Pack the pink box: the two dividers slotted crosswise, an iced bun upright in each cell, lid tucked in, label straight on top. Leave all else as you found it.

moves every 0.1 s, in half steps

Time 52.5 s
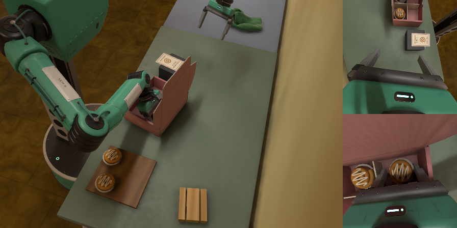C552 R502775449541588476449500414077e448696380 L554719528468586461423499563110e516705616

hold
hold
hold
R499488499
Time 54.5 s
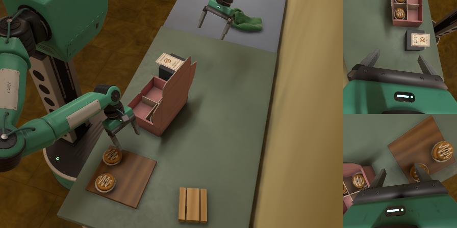C552 R473754406531591473433501426083e401678353 L553719528468586461423500563110e516705616

R443492406501512501500e382478487
R443494406501512501500
R444494405501514504500
R445494406501514504500
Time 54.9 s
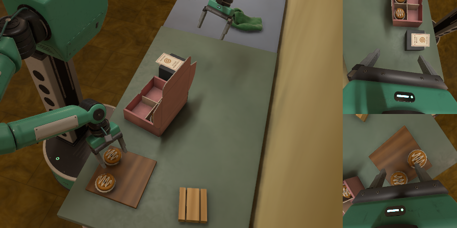C552 R461753386526592472427500432083e376674351 L553719528468586461423500563110e516705616

R448496412501512501500
R457514430501508501500
R469530455501506501500
R485534478
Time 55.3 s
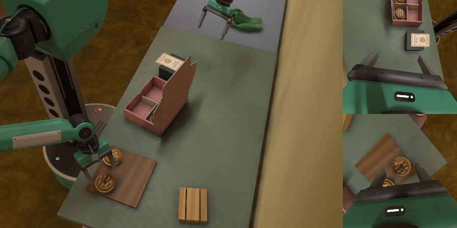C552 R454757373524593472423500436083e361674353 L553719528468586461423500563110e516705616

R495524494
R500512503
hold
R499498501
hold
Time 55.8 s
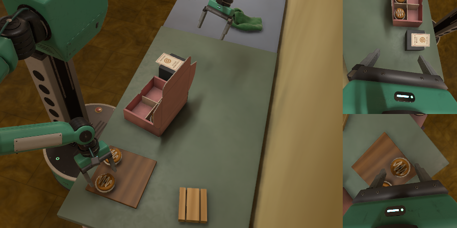C552 R454760373524593472423500436083e361675353 L553719528468586461423500563110e516705616

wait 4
R500498503
hold
hold
hold
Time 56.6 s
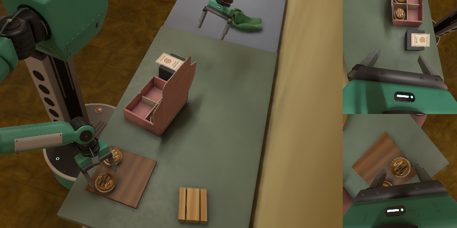C552 R454760373524593472423500436083e361675353 L553719528468586461423499563110e516705616

R500506500
R503516500
R503532500e526504495
R503544500
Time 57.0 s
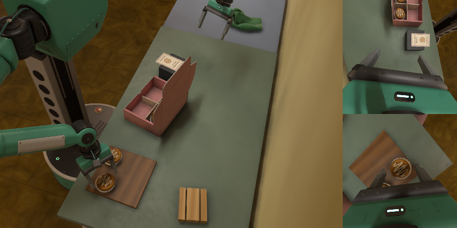C552 R455765373524593472423500436083e363675353 L553719528468586461423500563110e516705616

R501546499499500499500
R500542500499500499497
R499532501500500500497
R499522501
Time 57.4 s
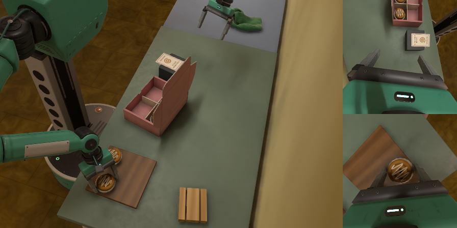C552 R455772373524593471423500436080e368678352 L553719528468586461423500563110e516705616

hold
hold
R499498501
R499500501499500499484
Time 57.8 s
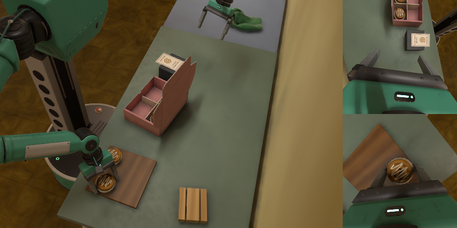C552 R455774373524593471423500437080e368678352 L553719528468586461423500563110e516705616

hold
R499500501500500500500
hold
hold
hold
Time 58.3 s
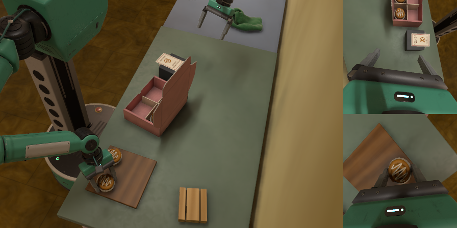C552 R455774373524593471423500437064e368678352 L553719528468586461423499563110e516705616

R499490499
R500476500
R499454501
R498434504
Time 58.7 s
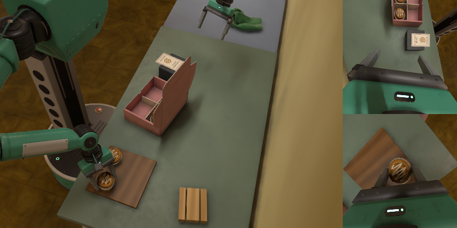C552 R455768373524593471423500437064e366677352 L554719528468586461423499563110e516705616

R502422511e487476501
R510420526
R522442556500498500500
R535470585500496500500
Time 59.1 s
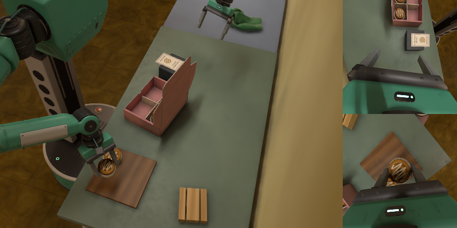C552 R457755379524593471423500436064e366673352 L553719528468586461423500563110e516705616

R543488602500494500500
R544492606500494500500e622504493
R540494608500494500500
R540494608500494500500
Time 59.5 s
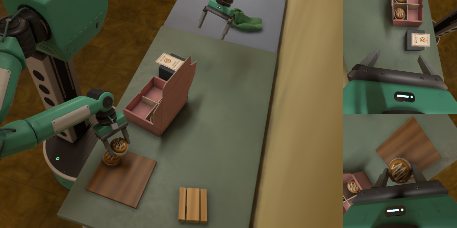C552 R467753403526592472426500433064e390675351 L554719528468586461423499563110e516705616

R540496608501494501500
R541494606501494501500e636514532
R541494606500494500500e633514540
R541494606500492500500e627516549
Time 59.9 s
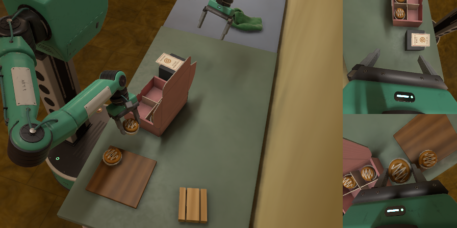C552 R475752422526593473429500430064e417678357 L554719528468586461423499563110e516705616

R540496605500492500500e621516557
R540498605500492500500e616520567
R540498605501492499500e606516570
R540500605501490499500
